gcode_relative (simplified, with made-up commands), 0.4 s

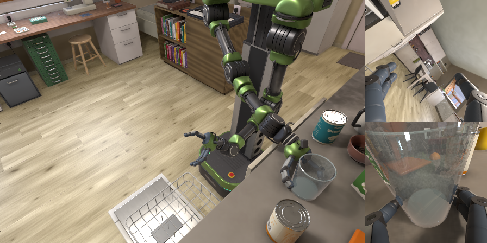R 402 625 1032, 57 76 -30, 80 -60 0, 83, tips 0 -49 145, 12 51 147, -12 50 146. L 580 221 952, 97 2 25, -18 -64 75, 117, tips 0 67 145, 12 -67 146, -12 -67 146. Camera 933 727 1687, -39 -62 -68, -82 57 -5

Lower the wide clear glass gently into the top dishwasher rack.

T1 G91 G1 X3.7 Y-0.1 Z18.8 A2.4 B-1.1 C-0.5 S68.0
T1 M100 (thumb) 0.0 1.1 0.0
T1 M100 (index) 0.0 -1.6 -1.1
T1 M100 (middle) 0.0 -2.7 0.0
T2 G91 G1 X0.6 Y-0.2 Z2.0 A0.0 B0.0 C0.0 S116.6
